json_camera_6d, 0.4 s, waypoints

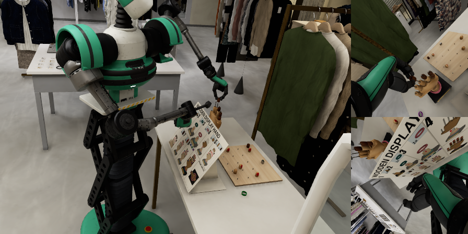R 29 -18 1446, -33 -38 87, 19 87 45, 28, tips 15 25 124, 21 69 125, 4 68 125, -12 69 122, -28 71 109. L 249 -110 1616, -5 88 48, -100 -4 -2, 8, tips 15 -33 124, 23 -57 125, 6 -56 125, -10 -43 56, -22 -42 51. Base. Camera 937, 10 -87 -48
{"right": {"position": [0.029, -0.018, 1.446], "rotation": [0.925, -0.315, 0.212, 0.192, 0.871, 0.453], "gripper": 0.028, "thumb": [0.015, 0.025, 0.124], "index": [0.021, 0.069, 0.125], "middle": [0.004, 0.068, 0.125], "ring": [-0.012, 0.069, 0.122], "little": [-0.028, 0.071, 0.109]}, "left": {"position": [0.249, -0.110, 1.616], "rotation": [0.001, 0.478, -0.878, -0.999, -0.042, -0.024], "gripper": 0.008, "thumb": [0.015, -0.033, 0.124], "index": [0.023, -0.057, 0.125], "middle": [0.006, -0.056, 0.125], "ring": [-0.010, -0.043, 0.056], "little": [-0.022, -0.042, 0.051]}, "base": [0.000, 0.000, 0.000]}

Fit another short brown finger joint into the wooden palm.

{"right": {"position": [0.029, -0.018, 1.446], "rotation": [0.925, -0.315, 0.212, 0.192, 0.871, 0.453], "gripper": 0.028, "thumb": [0.015, 0.025, 0.124], "index": [0.021, 0.069, 0.125], "middle": [0.004, 0.068, 0.125], "ring": [-0.012, 0.069, 0.122], "little": [-0.028, 0.071, 0.109]}, "left": {"position": [0.251, -0.109, 1.620], "rotation": [0.009, 0.427, -0.904, -0.994, -0.094, -0.055], "gripper": 0.000, "thumb": [0.015, -0.039, 0.123], "index": [0.023, -0.053, 0.124], "middle": [0.006, -0.051, 0.124], "ring": [-0.010, -0.043, 0.056], "little": [-0.021, -0.041, 0.052]}, "base": [0.000, 0.000, 0.000]}
